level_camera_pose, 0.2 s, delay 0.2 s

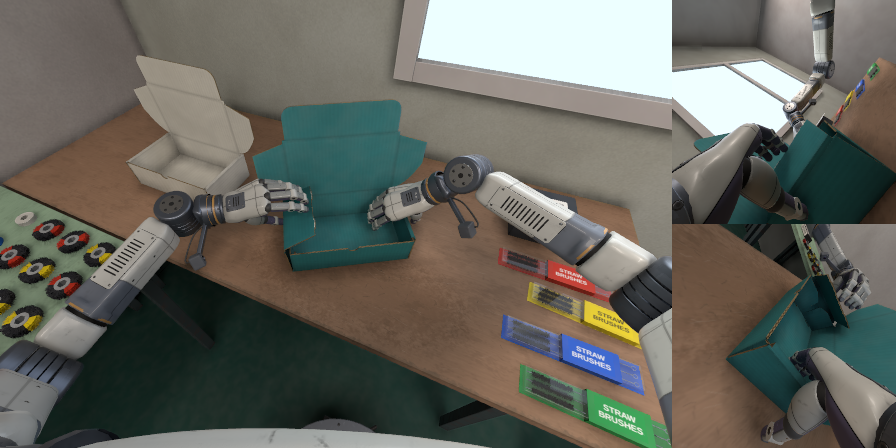R 144 544 456, -1 94 35, -99 4 -12, 84, tips 15 -3 125, 21 96 125, 4 96 125, -12 97 122, -28 97 106. L -94 462 414, 74 57 35, -65 74 16, 75, tips 15 5 125, 21 -83 125, 4 -87 126, -12 -83 122, -27 -83 111. Base. Head 3 50. Camera 565, 0 77 64, 100 0 0
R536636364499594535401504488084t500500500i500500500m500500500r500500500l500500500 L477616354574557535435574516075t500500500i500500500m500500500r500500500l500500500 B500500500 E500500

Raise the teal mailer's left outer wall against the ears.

R536639364502594535401507488086i504504500l500500501 L476617354574557535435575516062t500492502i500505500m500505500r500505500l500503498 E501500
